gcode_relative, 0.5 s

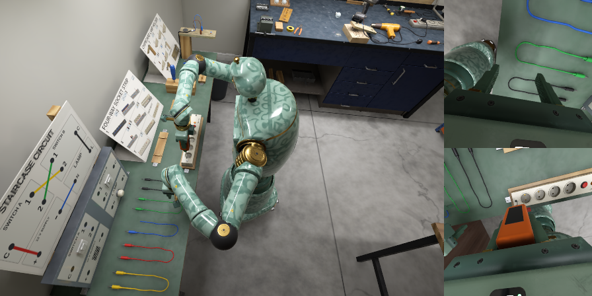R 395 125 220, 1 -2 -100, 1 -100 2, 42. L 394 344 90, 0 1 -100, 100 1 0, 72. Base. Camera 219 722 1085, 0 -56 -83, -99 -8 6

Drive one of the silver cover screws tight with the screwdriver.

T1 G91 G1 X-1.2 Y3.8 Z-0.8 A0.0 B0.0 C0.0 S32.2
